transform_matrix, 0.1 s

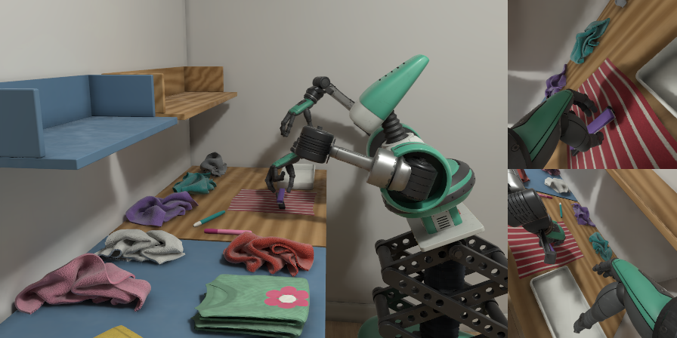R 477 -360 204, -1 1 -100, 87 50 0, 96, tips 15 -12 123, 21 106 124, 4 106 125, -13 107 122, -28 104 102. L 526 -125 35, -1 24 -97, -100 -4 0, 38, tips 15 -20 124, 24 -73 125, 6 -73 125, -10 -39 65, -22 -39 59. Base. Camera 372 1543 511, 15 -96 -23, -99 -15 0
right matrix: -0.500 0.866 -0.007 0.477 0.866 0.500 0.008 -0.360 0.010 -0.002 -1.000 0.204; gripper: 0.096; thumb: 0.015 -0.012 0.123; index: 0.021 0.106 0.124; middle: 0.004 0.106 0.125; ring: -0.013 0.107 0.122; little: -0.028 0.104 0.102
left matrix: 0.042 -0.999 -0.014 0.526 -0.969 -0.044 0.241 -0.125 -0.242 0.003 -0.970 0.035; gripper: 0.038; thumb: 0.015 -0.020 0.124; index: 0.024 -0.073 0.125; middle: 0.006 -0.073 0.125; ring: -0.010 -0.039 0.065; little: -0.022 -0.039 0.059
base: 0.000 0.000 0.000

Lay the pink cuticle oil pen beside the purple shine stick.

right matrix: -0.500 0.866 -0.007 0.477 0.866 0.500 0.008 -0.360 0.010 -0.003 -1.000 0.204
left matrix: 0.042 -0.999 -0.014 0.526 -0.969 -0.044 0.241 -0.125 -0.242 0.003 -0.970 0.050; gripper: 0.039; middle: 0.006 -0.074 0.125; ring: -0.010 -0.040 0.065; little: -0.021 -0.039 0.060
